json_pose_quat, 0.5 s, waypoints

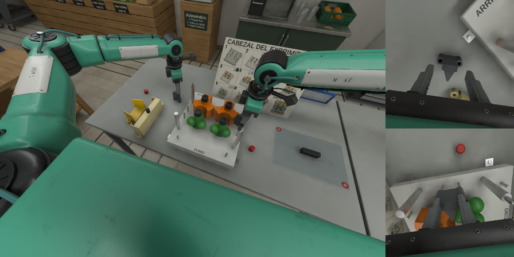R 492 -70 968, 0 -1 -100, -100 7 0, 30. L 635 280 908, 0 0 -100, -86 -51 0, 58. Base. Camera 122 23 1387, 51 17 -84, 32 -95 0
{"right": {"position": [0.492, -0.070, 0.968], "rotation": [0.002, 0.683, -0.730, 0.002], "gripper": 0.030}, "left": {"position": [0.635, 0.280, 0.908], "rotation": [0.001, 0.869, -0.495, 0.000], "gripper": 0.058}, "base": [0.000, 0.000, 0.000]}

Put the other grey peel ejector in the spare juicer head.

{"right": {"position": [0.490, -0.070, 0.934], "gripper": 0.000}}
